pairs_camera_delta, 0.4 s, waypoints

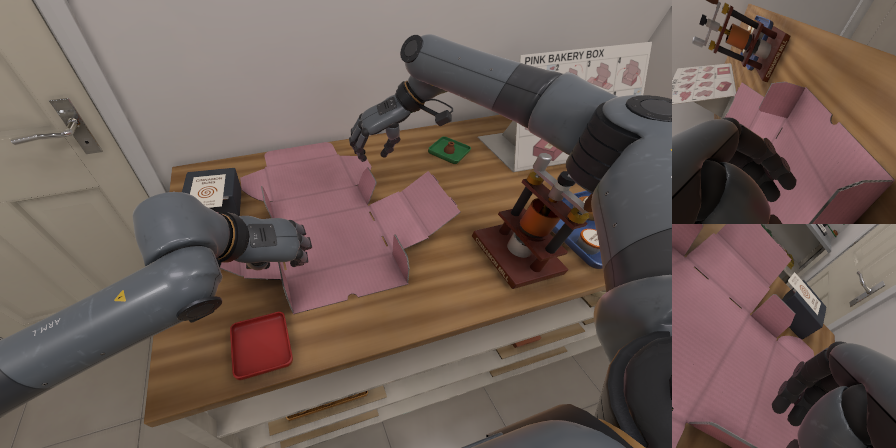R 89 -168 738, -2 53 85, -99 8 -7, 34, tips 17 22 123, 26 72 124, 6 72 124, -15 72 121. L -99 64 547, -12 32 94, -96 21 -19, 33, tips 17 -22 123, 26 -72 125, 6 -72 124, -15 -72 121. Base. Head -17 47. Camera 1420, 0 -68 -73

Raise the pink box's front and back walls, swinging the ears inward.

R: position x=-3 y=-4 z=+12 rotation rx=+2.1 ry=-7.2 rz=-6.9 grip=+1 thumb thumb_x=+0 thumb_y=+0 thumb_z=+0 index index_x=+0 index_y=+0 index_z=+0 middle middle_x=+0 middle_y=+0 middle_z=+0 ring ring_x=+0 ring_y=+0 ring_z=+0 | L: position x=+0 y=+0 z=+0 thumb thumb_x=+0 thumb_y=+1 thumb_z=+0 index index_x=+0 index_y=+0 index_z=+0 middle middle_x=+0 middle_y=+0 middle_z=+0 ring ring_x=+0 ring_y=+0 ring_z=+0 | base forward=+0 left=+0 turn_left=+0.0 | head pan=+0.1 tilt=+0.0
